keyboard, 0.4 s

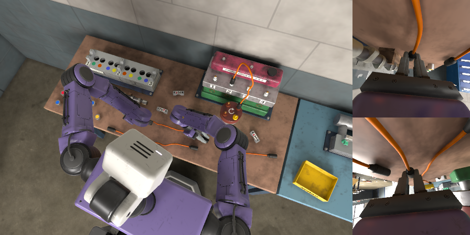R 82 1175 300, 57 74 -35, 54 -1 84, 17. L -324 1176 450, -55 74 40, -56 3 -83, 17. Base. Camera 1206, -5 94 33, 100 5 0

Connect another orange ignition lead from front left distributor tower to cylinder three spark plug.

R> d9 r57 w3 i9 e2 j10 x17 L> d17 r51 s9 i3 q10 l13 x17
